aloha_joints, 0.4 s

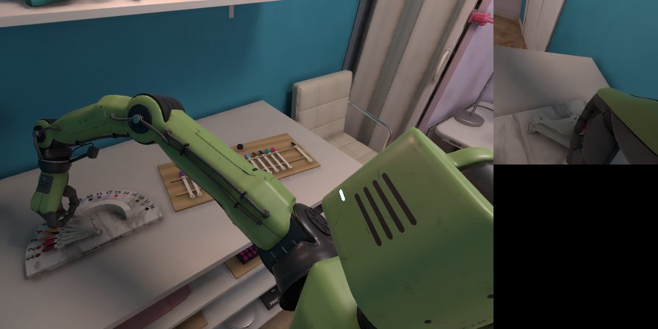R joints -52 130 54 67 79, 515 -509 70, -6 -14 -99, 52 84 -15, 0, tips 17 35 106, 19 55 108, 6 43 70, -10 40 62. Torso joints 558. Base. Camera 250 70 659, -26 -73 -64, -95 30 4
[-0.911, 2.265, 0.938, 1.176, 1.379, 0.00, 0.017, 0.035, 0.106, 0.019, 0.055, 0.108, 0.006, 0.043, 0.070, -0.010, 0.040, 0.062, 0.558, 0.000, 0.000, 0.000]

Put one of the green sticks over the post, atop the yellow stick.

[-0.915, 2.263, 0.944, 1.163, 1.380, 0.00, 0.017, 0.037, 0.105, 0.019, 0.054, 0.107, 0.006, 0.043, 0.071, -0.010, 0.040, 0.063, 0.558, 0.000, 0.000, 0.000]
